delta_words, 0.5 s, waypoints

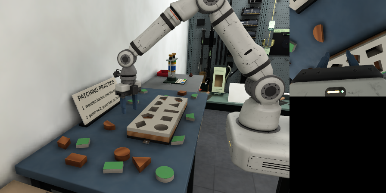R -73 332 827, 0 100 0, 69 0 73, 55. Base. Camera 420, 0 32 95, 100 1 0

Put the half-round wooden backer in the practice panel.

R left 92 down 11 near 8 cw 6 B500500500
